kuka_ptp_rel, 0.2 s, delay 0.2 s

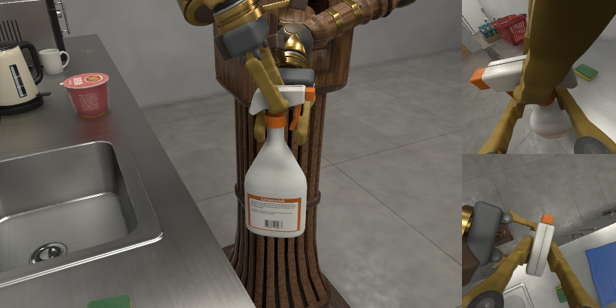R joints 149 9 -13 91 30 -51 -88, 539 -288 1215, 24 35 -90, 82 -58 -1, 23. L joints 99 -19 72 69 -146 -47 90, 546 -287 1160, 74 -52 -42, -57 -82 1, 46. Torso joints 523. Camera 1052 -567 1446, -81 31 -49, 38 92 -4

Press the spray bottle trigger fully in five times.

R: PTP_REL {A1 -0.01, A2 0.07, A3 -0.02, A4 -0.01, A5 -0.01, A6 -0.01, A7 -0.05}
R: GRIP(0.1)
L: PTP_REL {A1 -0.11, A2 0.19, A3 0.05, A4 0.08, A5 -0.22, A6 0.43, A7 0.14}
L: GRIP(94.6)
